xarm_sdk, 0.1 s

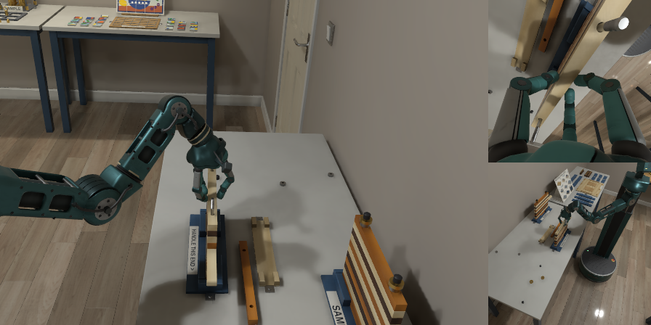R 414 -462 200, -1 -4 -100, -2 100 -4, 25, tips 0 -29 154, 15 8 150, -14 8 151. Base. Camera -572 -462 864, 86 -8 -50, -5 -100 6
arm.set_servo_cartesian([413.8, -462.0, 200.2, -177.4, -0.5, -179.0])
arm.set_gripper_position(143)
arm.move_thumb(0.0, -29.0, 153.8)
arm.move_index(14.5, 8.4, 150.4)
arm.move_middle(-14.3, 8.3, 150.9)
base.move(0.0, 0.0, 0.0)

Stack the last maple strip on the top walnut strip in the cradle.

arm.set_servo_cartesian([413.8, -462.1, 200.4, -177.4, -0.5, -179.1])
arm.set_gripper_position(252)
arm.move_thumb(0.0, -36.0, 152.8)
arm.move_index(26.1, 15.4, 151.9)
arm.move_middle(-26.4, 15.3, 151.9)
